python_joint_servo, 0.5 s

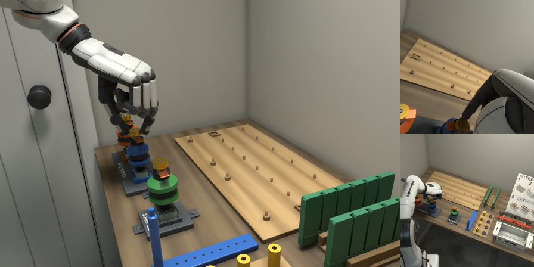R joints -4 -13 130 -54 51 60, 515 -51 987, 1 0 -100, 72 -70 1, 11, tips 23 44 177, 22 88 178, 10 63 100, -14 58 89, -31 58 79. Torso joints 453. Camera 155 -610 1228, 65 66 -38, 69 -72 -5
arm.servo_j([-0.074, -0.228, 2.265, -0.941, 0.891, 1.052])
arm.gripper.move(0.011)
arm.move_thumb(0.023, 0.044, 0.177)
arm.move_index(0.022, 0.088, 0.178)
arm.move_middle(0.010, 0.063, 0.100)
arm.move_ring(-0.014, 0.058, 0.089)
arm.move_little(-0.031, 0.058, 0.079)
torso.move(0.453)

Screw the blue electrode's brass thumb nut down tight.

arm.servo_j([-0.074, -0.228, 2.264, -0.939, 0.892, 1.050])
arm.gripper.move(0.003)
arm.move_thumb(0.001, 0.050, 0.177)
arm.move_index(0.040, 0.083, 0.178)
arm.move_ring(-0.014, 0.058, 0.088)
